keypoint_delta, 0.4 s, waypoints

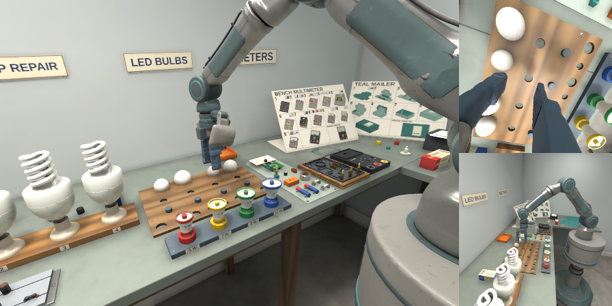R -63 309 673, 5 100 -7, 52 -8 -85, 51. Base. Camera 385, -2 37 93, 100 6 0

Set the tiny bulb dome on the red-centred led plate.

R495519558497498507493502504 B500500500
